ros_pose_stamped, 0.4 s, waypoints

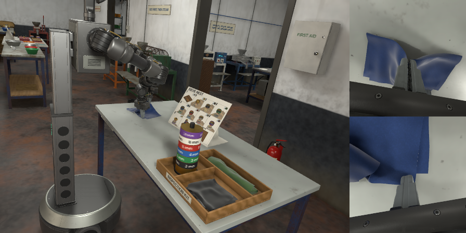R 430 11 15, 18 10 -98, 48 -88 0, 0. L 535 158 83, -10 -3 -99, 34 -94 0, 4. Base. Camera -228 -1581 654, 47 81 -34, 88 -46 12
right_pose: {position: {x: 0.4303, y: 0.0112, z: 0.0152}, orientation: {x: -0.964, y: -0.246, z: -0.101, w: 0.028}}
right_gripper: {position: 0.0000}
left_pose: {position: {x: 0.5346, y: 0.1578, z: 0.0826}, orientation: {x: 0.984, y: 0.172, z: -0.053, w: 0.007}}
left_gripper: {position: 0.0036}
base: {forward: 0.0000, left: 0.0000, turn_left: 0.000}

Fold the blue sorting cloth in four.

right_pose: {position: {x: 0.4410, y: 0.0006, z: 0.0130}, orientation: {x: -0.955, y: -0.276, z: -0.099, w: 0.029}}
left_pose: {position: {x: 0.5351, y: 0.1578, z: 0.0824}, orientation: {x: 0.984, y: 0.172, z: -0.053, w: 0.007}}
left_gripper: {position: 0.0000}
base: {forward: -0.0001, left: 0.0000, turn_left: 0.000}
